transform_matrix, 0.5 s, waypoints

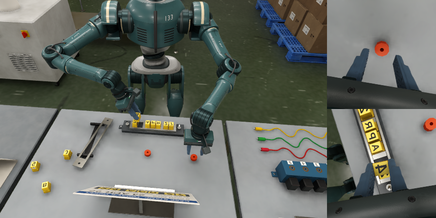R 423 -86 105, 9 43 -90, 98 -20 0, 25. L 593 168 56, 0 0 -100, -9 -100 0, 45. Base. Camera 1100 9 822, -71 3 -71, 2 100 2
right matrix: 0.182 0.980 0.086 0.423 0.879 -0.201 0.433 -0.086 0.441 -0.003 -0.897 0.105; gripper: 0.025
left matrix: 0.996 -0.088 0.003 0.593 -0.088 -0.996 -0.004 0.168 0.003 0.003 -1.000 0.056; gripper: 0.045
base: 0.000 0.000 0.000

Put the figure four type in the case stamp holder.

right matrix: 0.087 0.995 0.043 0.420 0.890 -0.097 0.446 -0.075 0.448 0.000 -0.894 0.096; gripper: 0.001
left matrix: 0.996 -0.088 0.003 0.593 -0.088 -0.996 -0.004 0.168 0.003 0.004 -1.000 0.056
